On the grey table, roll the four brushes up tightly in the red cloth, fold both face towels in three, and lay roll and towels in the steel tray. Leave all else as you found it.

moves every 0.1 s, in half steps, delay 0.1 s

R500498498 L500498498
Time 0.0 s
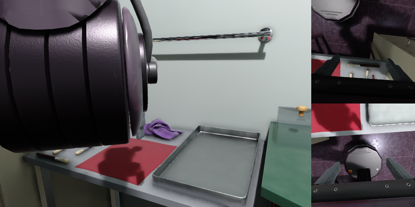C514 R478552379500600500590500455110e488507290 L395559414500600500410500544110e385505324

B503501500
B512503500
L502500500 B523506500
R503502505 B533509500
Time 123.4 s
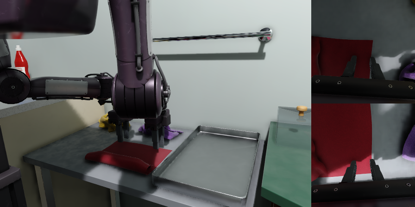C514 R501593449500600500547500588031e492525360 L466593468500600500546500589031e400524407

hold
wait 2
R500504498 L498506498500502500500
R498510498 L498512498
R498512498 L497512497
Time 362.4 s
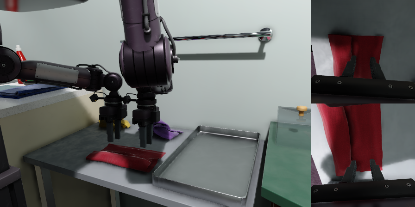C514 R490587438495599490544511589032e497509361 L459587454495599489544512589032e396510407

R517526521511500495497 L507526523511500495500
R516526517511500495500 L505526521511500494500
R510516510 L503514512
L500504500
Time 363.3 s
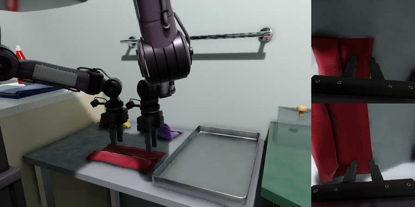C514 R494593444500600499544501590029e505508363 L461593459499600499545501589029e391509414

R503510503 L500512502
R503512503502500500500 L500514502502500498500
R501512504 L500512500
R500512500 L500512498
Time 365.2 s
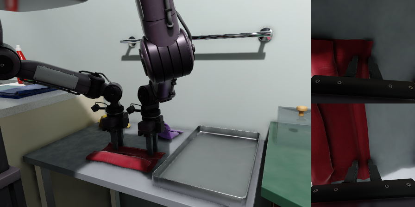C514 R495598445500600500545500590024e506507365 L461598460500600500545500590024e392508416

hold
R500502498500500500497 L497504497500500500497
hold
R499502496500500500497 L497504497500500500497
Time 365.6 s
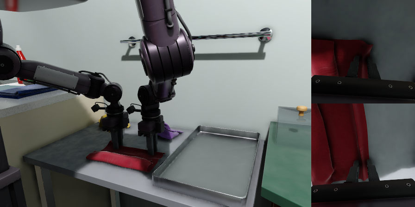C514 R495598445500600500545500590018e506507365 L461598460501600500544500590019e392508416

hold
R500504498500500500497 L497504497498500502497
hold
R499502496500500500497 L497504497500500500497
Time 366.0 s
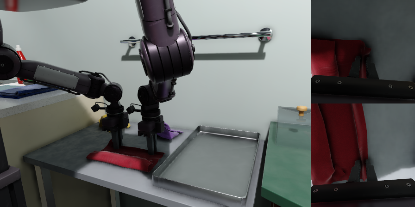C514 R495598445500600501544499590012e506507365 L461598460500600500544500590013e392508416

hold
R499502496500500500497 L497504497498500500497
hold
R500504498500500500497 L497504497500500500497
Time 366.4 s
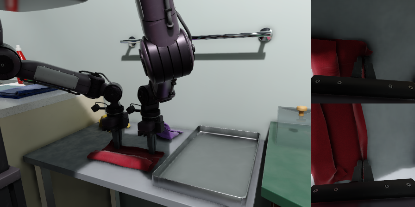C514 R495598445500600501544499590002e506507365 L461598460500600500544500590005e392508416

hold
R500502498 L498504498
R500502498500500500508
hold
L498502498500500502508
hold
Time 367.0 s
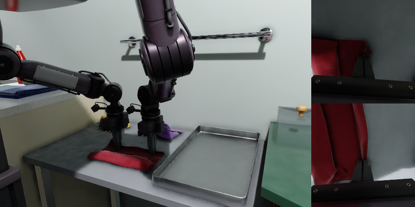C514 R495598445500600501544499590002e506507365 L461598460501600500544500590002e392508416

L498504498
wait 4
R500504498
L498502498
hold
hold
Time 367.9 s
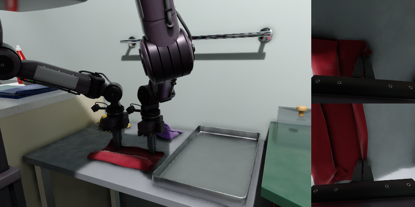C514 R495598445500600501544499590002e506507365 L461598460500600500544500590002e392508416

R499486496502500498500 L495490497502500498500
R499470494505500497500 L495478495505500497500
R496464493509500496500 L494470493509500496500
R495468489509500494500 L494470491511500495500
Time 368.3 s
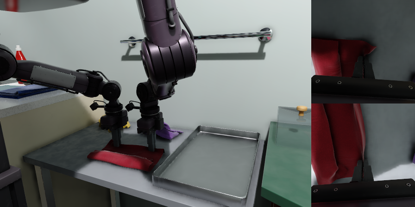C514 R495594445502600503544496590002e507508362 L461595460502600503544497590002e390509415

R495472487511500494500 L495474489511500494500
R495474487511500495500 L494476489511500494500
R493476485511500495500 L493478487511500495500
R493478485511500494500 L493482487511500495500
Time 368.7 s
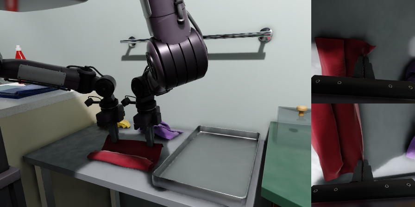C514 R494588442506599511544487589002e510508354 L459589457506599511544487589002e381509413

R492482483513500493500 L493484487513500493500
R490484482513500493500 L492484483515500493500
R489486480515500493500 L492486481515500493500
R489486478515500495500 L491488479515500493500
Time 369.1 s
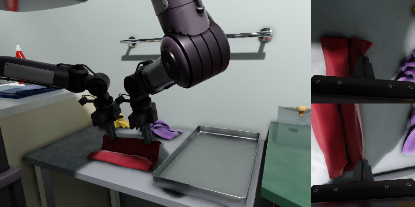C514 R492584438511597521543477587002e517506348 L458585454510597521543476587002e372506414

R489486478515500495500 L489488480515500493500
R487488478515500493500 L489490478513500493500
R489494476515500493500 L491492477513500493500
R489496476515500493500 L489496478515500493500
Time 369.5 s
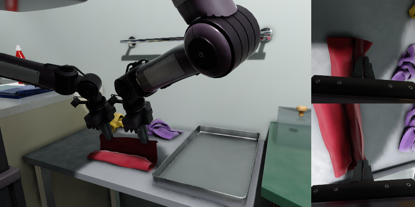C514 R489581434516594532542465584002e527502345 L456583450516594531541465584002e363502419

R486498474515500493500 L489500478517500492500
R486502474517500492500 L487504476517500492500
R486506472518500490500 L489504476518500490500
R488508472518500490500 L487506476518500490500
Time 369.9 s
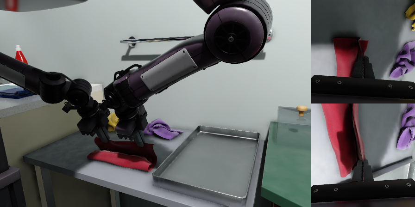C514 R487581428521588543539452579002e535497349 L453584445521588542539453579002e361498427

R488510472516500490500 L489508478519500492500
R489510476516500490500 L491508479519500492500
R489510480515500493500 L492508483515500493500
R492510483513500493500 L493510485513500493500
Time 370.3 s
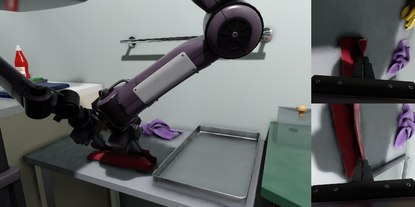C514 R484584423527580553535440572002e535496359 L451585440527580553536440572002e364498429

R495512485511500494500 L493510485511500495500
R495514487511500495500 L493510487511500495500
R493514487511502495500 L494512489511498495500
R494512489511502494500 L496512491511498494500
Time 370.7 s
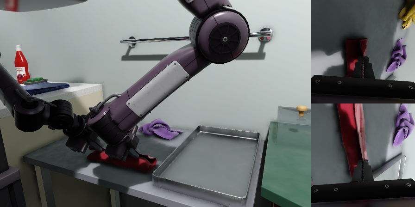C514 R483587420530574560533433566002e530498363 L450588438530574560533433566002e367501427

R496508493507500496500 L499506494507500496500
hold
hold
hold
